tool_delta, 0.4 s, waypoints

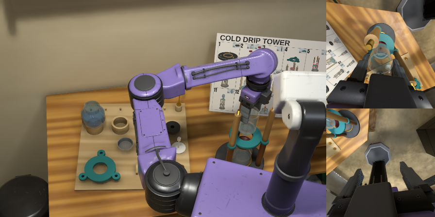R 443 969 778, 0 100 0, 96 0 -28, 94. L 293 1112 997, 0 100 0, -65 0 -76, 58. Base. Camera 1377, 2 74 67, 100 -2 0

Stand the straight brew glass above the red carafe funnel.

R500501500 L501500535501500501494 B500500500
